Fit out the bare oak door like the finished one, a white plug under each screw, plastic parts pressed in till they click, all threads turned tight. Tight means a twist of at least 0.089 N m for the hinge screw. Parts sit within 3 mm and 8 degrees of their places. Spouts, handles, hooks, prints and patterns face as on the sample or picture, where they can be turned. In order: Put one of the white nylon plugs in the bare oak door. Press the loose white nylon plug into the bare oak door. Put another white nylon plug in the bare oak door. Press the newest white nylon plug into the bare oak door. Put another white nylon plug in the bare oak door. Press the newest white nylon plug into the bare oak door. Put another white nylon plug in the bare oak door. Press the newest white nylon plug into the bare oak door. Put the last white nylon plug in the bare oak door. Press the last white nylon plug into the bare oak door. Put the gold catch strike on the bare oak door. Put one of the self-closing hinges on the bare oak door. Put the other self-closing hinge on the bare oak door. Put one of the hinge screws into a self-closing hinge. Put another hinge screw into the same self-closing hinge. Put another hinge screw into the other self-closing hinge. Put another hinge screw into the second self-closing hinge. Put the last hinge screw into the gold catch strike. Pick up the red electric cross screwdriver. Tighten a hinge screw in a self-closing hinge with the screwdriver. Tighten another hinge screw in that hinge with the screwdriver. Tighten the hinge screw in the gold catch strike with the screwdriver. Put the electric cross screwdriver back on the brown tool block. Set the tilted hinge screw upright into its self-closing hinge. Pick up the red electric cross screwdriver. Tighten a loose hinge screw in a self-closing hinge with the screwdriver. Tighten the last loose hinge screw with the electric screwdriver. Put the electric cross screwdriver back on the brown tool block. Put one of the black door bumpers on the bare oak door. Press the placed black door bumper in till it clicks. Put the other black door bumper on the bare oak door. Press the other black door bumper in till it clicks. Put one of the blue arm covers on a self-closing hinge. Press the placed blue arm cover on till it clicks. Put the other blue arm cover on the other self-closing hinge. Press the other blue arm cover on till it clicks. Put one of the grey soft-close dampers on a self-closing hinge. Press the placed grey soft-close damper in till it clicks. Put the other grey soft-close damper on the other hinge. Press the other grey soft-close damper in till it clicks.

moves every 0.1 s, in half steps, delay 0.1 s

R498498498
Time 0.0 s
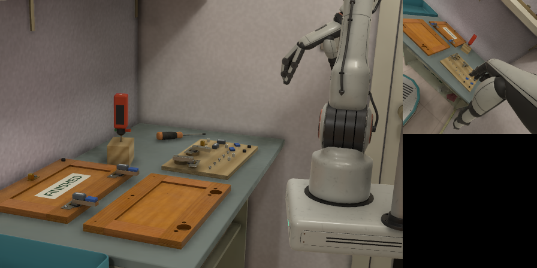C516 R590580703499600500401499512136t521485675i530648677m506649678r482650673l460647646e594502607

Ri499500500m500498500
Ri497500500m500473498r500485502l500497502
R500500498i494500500m501437479r501441491l502469509
Ri493500499m502424446r502417458l509424494
Rm503447440r503432425l510415454
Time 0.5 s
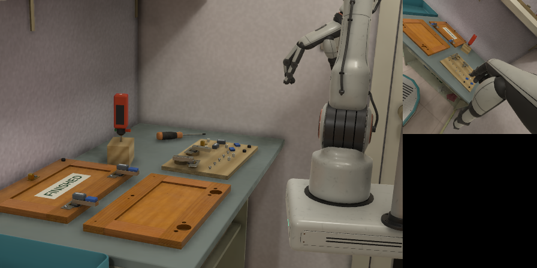C516 R590580703499600500401499512126t521485675i527648677m506615673r482624674l461637651e594502607

Rm502479458r502470436l506448436
Rm501496485l501487452
Rm500498491r501500492l500500482
Ri500501500m500500494r501500497l501501492
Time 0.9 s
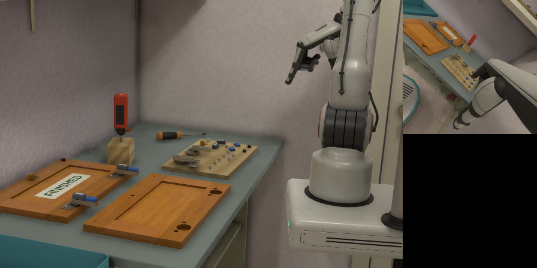C516 R590580703499600500401499512097t521484675i522643678m509562613r485557599l470553598e594502607

R494498501500502500500t500506501i500496500m500500495l501501495
R484498505500506500500t500511501i500490500
R467500511500512500500t500514501i500488500
R449500516500520500500t500513500i500489500
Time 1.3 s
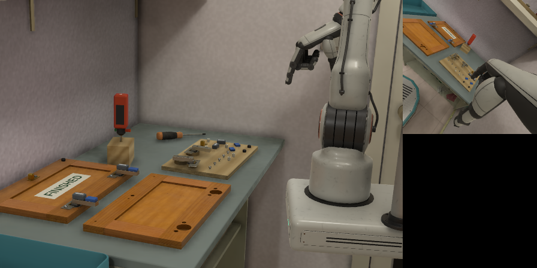C516 R589580703499600500401499514088t522491676i522637678m509562606r486557594l470555585e594502607

R429498520502528500500t500513500i500488500
R415498521502532500500t500513500i500489500
R407500520502534500500t500513500i500489500
R405500518504536500500t500511500i500488494
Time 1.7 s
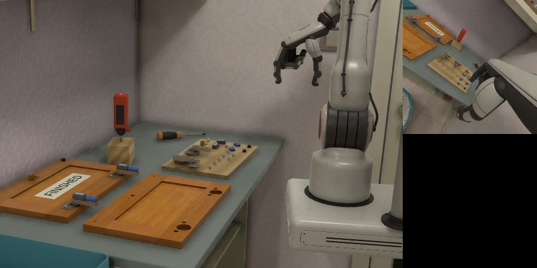C516 R575580708500600498405500532063t522508677i522622678m509562606r486557594l470555585e591501603

R405498514504536502500t500509497i499488488
R403496510504536502500t500509492i501489481
R400498506504536502500t501510484i502490485
R398498501506534501500i502490491
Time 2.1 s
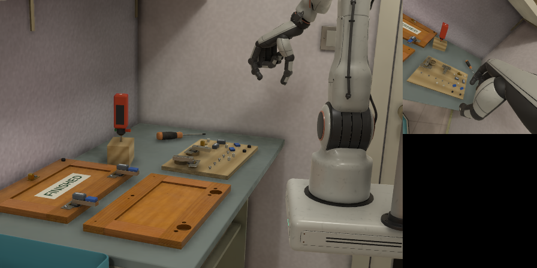C516 R558581711500600498415501553043t522520675i522606669m509562606r486557594l470555585e588500597

R399498497506534501500t500504491i501490498
R399498493504534502500t501507493i501490500
R401498490504532502500t502511495i501495500
R411498488504528502500t502510496i501494499
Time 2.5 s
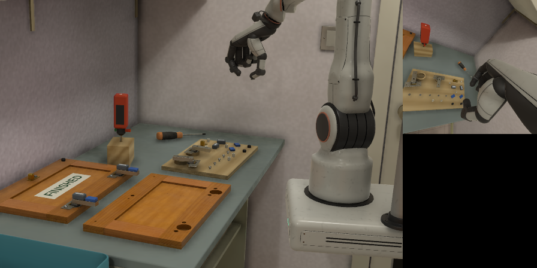C516 R534581711501600499435501576025t523531658i524592657m509562605r486557594l470555585e586500592

R431498488502522502500t501507499
R453498490502514502500t500506500i500496500
R474498496502508502500t499499499i500498499
R490498497t500506497i501491497m500500497r500501497l500501498
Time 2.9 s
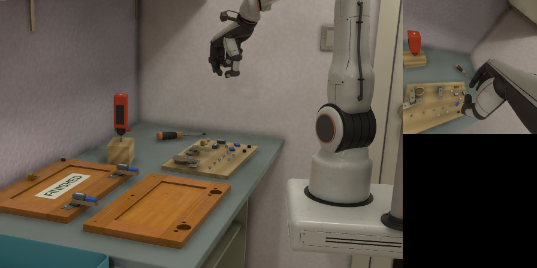C516 R519581709501600500448501586011t525542655i525587657m509562605r486557594l470555585e585500592

Rt500502500i500499500m500500501r499500500l501500500
Rt500504501m500500501l500500501
Rt500504499i500498499m500500501r500500501l501500500
Rt501510496i502490495m500500496r500501496l500500496
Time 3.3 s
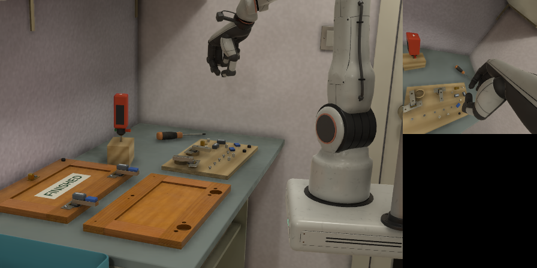C516 R518581709500600500450500586006t524546654i525584656m509562605r486557593l470555584e585500592

Rt500501500i500499500m500500501r500501500l501500500
R502498498i499505502r500500502
Rl500500502
Rt500498501r500500501
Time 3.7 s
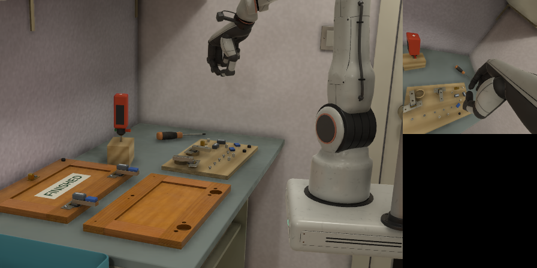C516 R518581709500600500449500586001t524550653i526582655m509561605r486557593l470555584e585500592

hold
hold
R500502498
R500512498e500512500
R500526498e500528500
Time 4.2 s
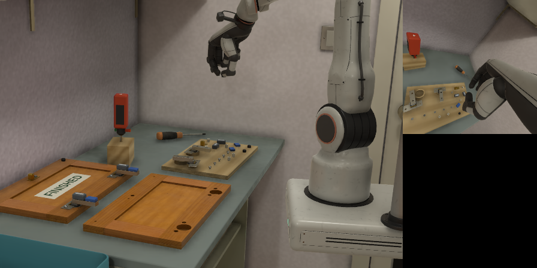C516 R518581709500600500449500586004t524548654i525585656m509562606r486557594l469555584e585500592

R502538498e500540500
R502546500e500542500
R500552500e498542502
R500548498e498542502
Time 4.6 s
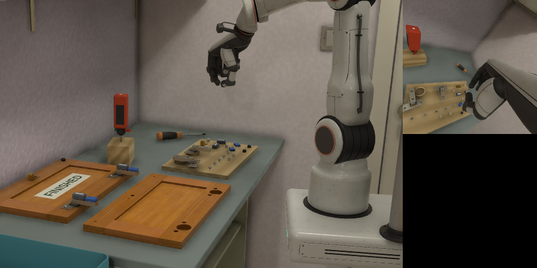C516 R518589709500600500449500586004t524548654i525585656m509562606r486557594l469555584e585507592

R500540498e500542500
R500538498e500542500
R500540498e500542500
R502540498e500542500
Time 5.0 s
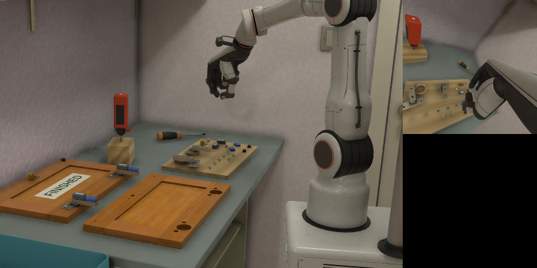C516 R518599709500600500449500586004t524548654i525585656m509562606r486557594l469555584e585516592

R502538500e500542500
R500538500e500542500
R500544498e500542500
R500540498e500542500
